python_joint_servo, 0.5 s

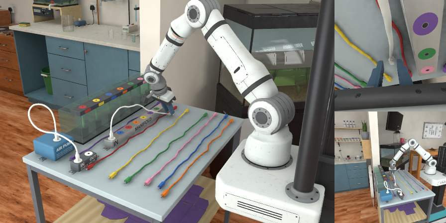R joints 15 40 102 -39 44 -59, 612 -240 36, -13 -43 -89, 96 -28 -1, 26. Torso joints 492. Camera -60 984 671, 44 -79 -42, -87 -50 2
arm.servo_j([0.266, 0.690, 1.773, -0.679, 0.771, -1.023])
arm.gripper.move(0.026)
torso.move(0.492)

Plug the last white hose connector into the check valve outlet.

arm.servo_j([0.282, 0.715, 1.783, -0.720, 0.727, -0.991])
